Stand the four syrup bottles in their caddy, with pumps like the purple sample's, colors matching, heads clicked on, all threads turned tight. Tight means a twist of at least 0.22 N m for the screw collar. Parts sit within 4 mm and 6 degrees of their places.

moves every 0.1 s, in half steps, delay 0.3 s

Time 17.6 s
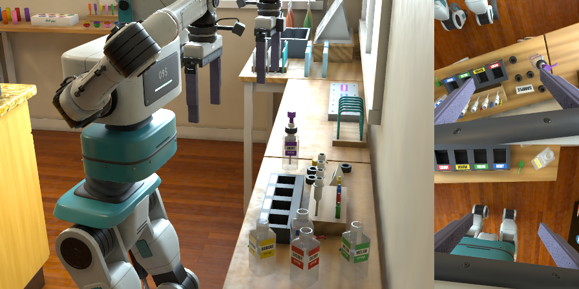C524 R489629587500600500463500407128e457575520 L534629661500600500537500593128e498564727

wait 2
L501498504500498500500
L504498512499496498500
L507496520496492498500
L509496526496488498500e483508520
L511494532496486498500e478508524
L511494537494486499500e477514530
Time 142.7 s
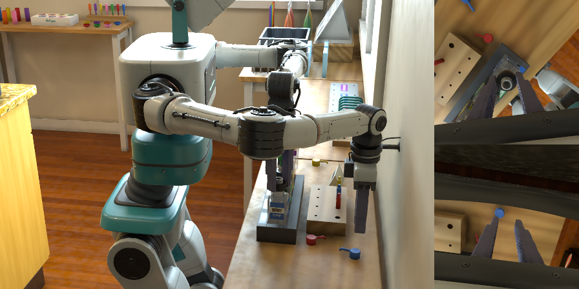C524 R578690551500600500479500402032e517614509 L534679583501600500412501453037e550614656

hold
hold
L500500500500450500500e500496500
L500500500500400500500
L500500500500384500500e500494500
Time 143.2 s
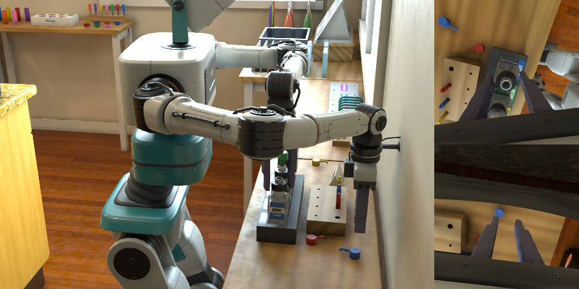C524 R578690551500600500479500402032e517614509 L534679583501600500402501481051e550615656

L500500500500382500500
L500500500500380500500
L500500500500382500500e499492498
L500500500500382500500
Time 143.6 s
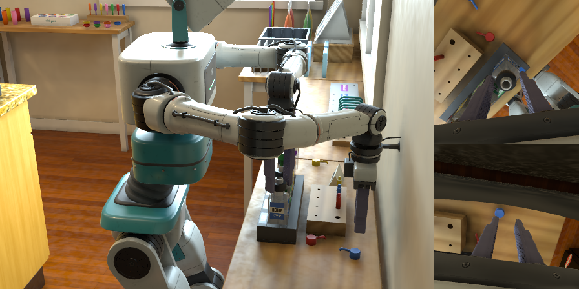C524 R578690551500600500479500402032e517613509 L534679583500600500421500438051e550614656

L500500500500382500500
L500500500500382500500
L500500500500380500500e500494500
L500500500500380500500
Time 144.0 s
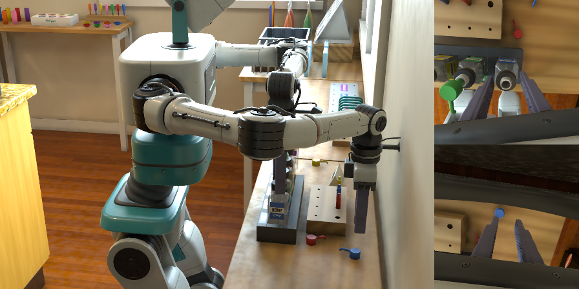C524 R578690551500600500479500402032e517614509 L534680583500600500510500401051e550613656

L500500500500382500500e499488498
L500500500500382500500
L500500500500382500500
L500500500501382502500
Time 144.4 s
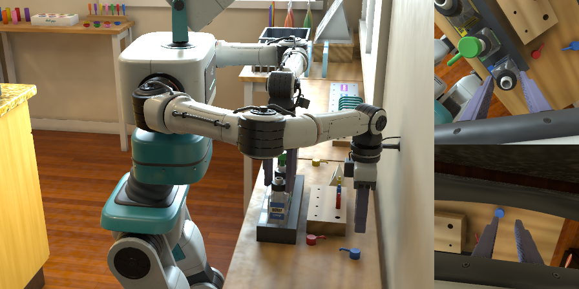C524 R578690551500600500479500402032e517613509 L534679583500600500584500446051e550612657

L500500500501380502500e499492498
L500500500500380500500
L500500500500382500500
L500500500500382500500e500490503
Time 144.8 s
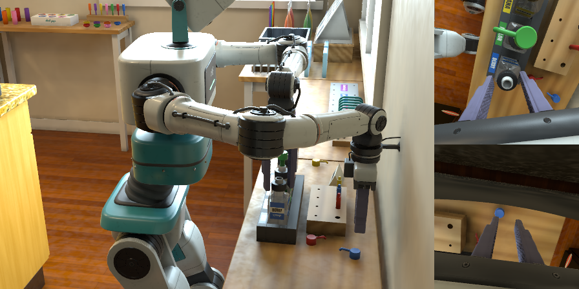C524 R578690551500600500479500402032e517613509 L534679583500600500595500532051e550611657

L500500500500382500500
L498500501500382500500
L500500500500382500500e498486501
L500500500500380500500
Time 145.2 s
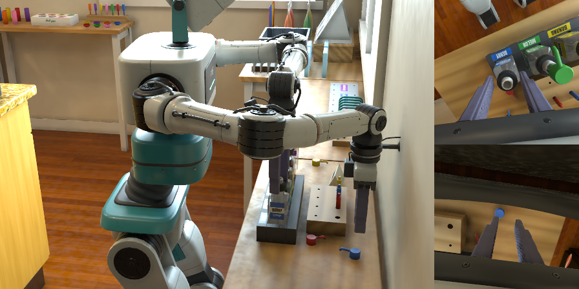C524 R578690551500600500479500402032e517613509 L534680583500600500544500590051e550609657

L500500500500388500480
L500500500500432500500
L500500500500476500500
hold
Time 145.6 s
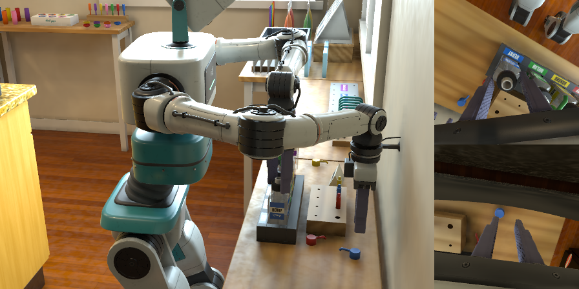C524 R578690551500600500479500402032e517613509 L534679583500600500447500585051e549606657

hold
hold
hold
L500500500500500500491
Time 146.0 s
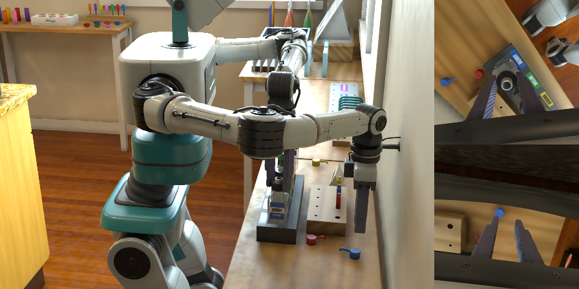C524 R578690551500600500479500402032e517613509 L534680583500600500424500565037e549606656

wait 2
L500500500500550500500
L500500500500600500500e501506502
L500500500500618500500
L500500500498618501500
L500500500498618501500e502510503
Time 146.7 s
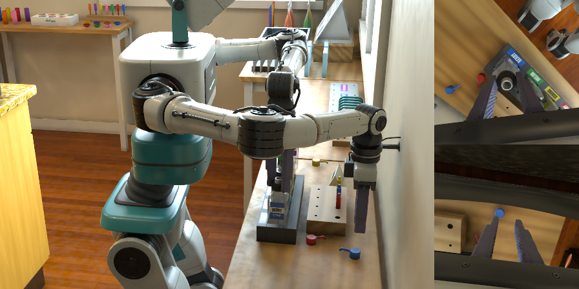C524 R578690551500600500479500402032e517613509 L534680583500600500443500582037e549607657

L499500498500620500500
L499500498500620500500
L499500498498618501500e501506502
L499500498498618501500
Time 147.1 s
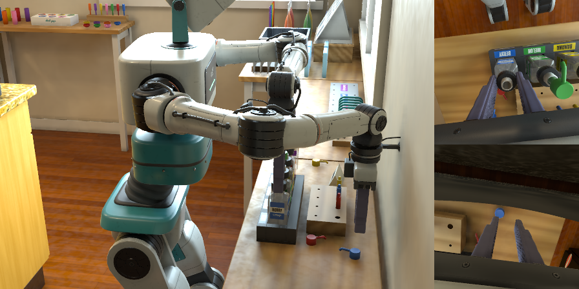C524 R578690551500600500479500402032e517613509 L534680583500600500528500596037e550609657

L499500498498620501500
L499500498498620501500
L500500500500618500500e501506502
L500500500500618500500
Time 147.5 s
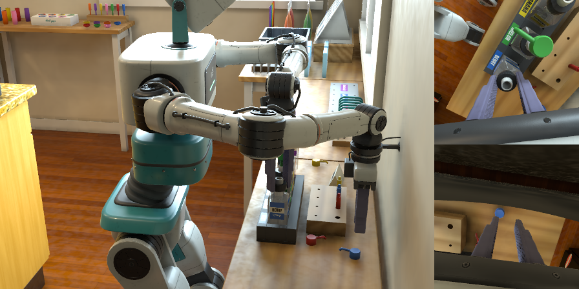C524 R578690551500600500479500402032e517614509 L534680583500600500593500538037e550610657

L499500498500620500500
L499502498501620502500e500506500
L499500498500618503500
L498500501498618501500
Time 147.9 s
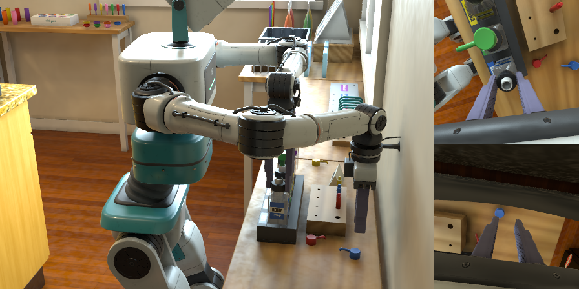C524 R578690551500600500479500402032e517613509 L534680583501600500592500461037e550612657

L498500501500618500500e500500500
L500500500500618500500
L500500500501620502500
L500500500501620502500
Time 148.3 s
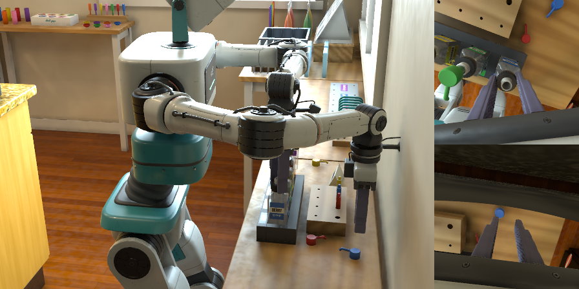C524 R578690551500600500479500402032e517613509 L534680583500600500516500401037e550614657

L500500500500616500500e500500500
L498500501498598501500
L500500500498576501500
L500500500500558500500
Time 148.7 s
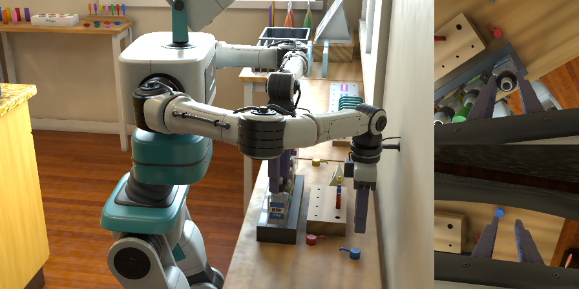C524 R578690551500600500479500402032e517613509 L534680583500600501433501426037e550615656

L500500500500544500500
L500500500500528500500
hold
hold
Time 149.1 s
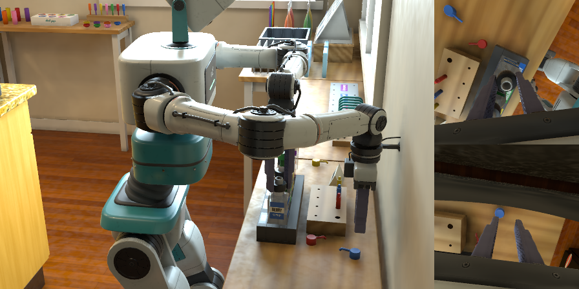C524 R578690551500600500479500402032e517613509 L534680583500600500406500466037e550615656

L500500500500504500514
L500498500
hold
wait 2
L500496500
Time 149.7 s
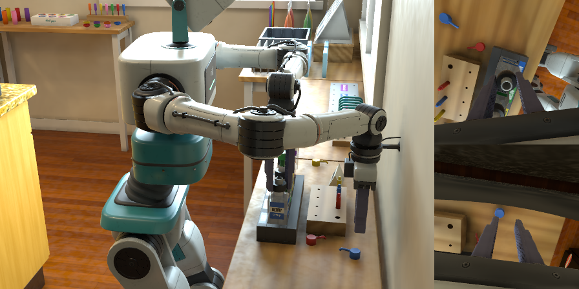C524 R578690551500600500479500402032e517613509 L534680583500600500403500477037e550615656

L500482500500500500500
L500462503500498500481
L505434516500492500500e502458516
L513414533500486500500
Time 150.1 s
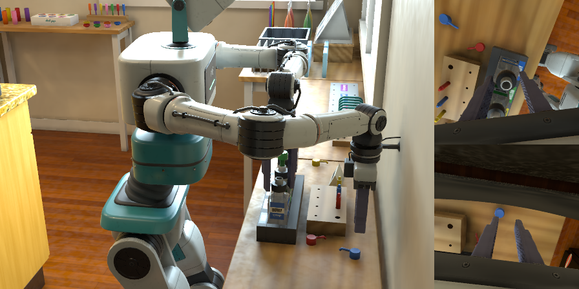C524 R578690551500600500479500402032e517613509 L534679583500600500403500478051e550615656

L526418561500472500500
R500500503 L535440586500460500500
R502500519 L543468606501452502500
R501500542 L545492616501446502500e508498617
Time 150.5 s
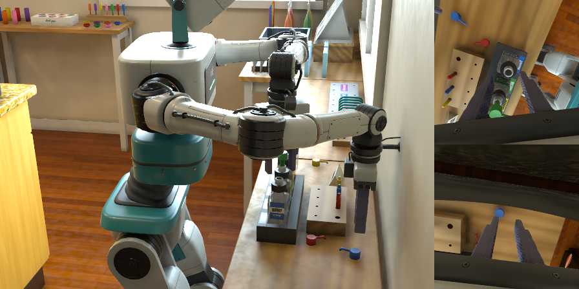C524 R578690551500600500479500402032e517613509 L535669585500600500404500474051e551607660

R500500573 L547516618503446500500e501508620
R500498600 L547530618503446500500e491516617
R501500617 L545542616501446502500
R502500622 L545548612501448502500
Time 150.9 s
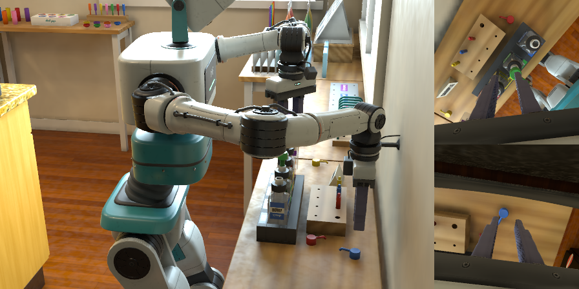C524 R579690554500600500479500402032e519613511 L543658605500600499416500445032e554604682

R500500623 L543558606503452500500
R500500623 L538566597502456499500
R501500620e534500587 L529580578502464499500
R501500610e527498585 L522588559503474500500
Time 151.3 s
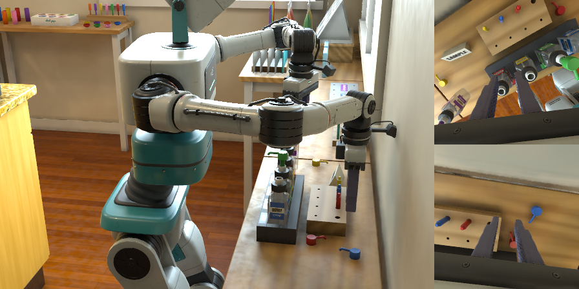C524 R579690579500600499479499402032e528614524 L554666634500600499450499414032e550610708

R502500582e518498570 L514574535502484499500
R501500552 L508550517500492500500e491520512
R500500523 L502524506
hold
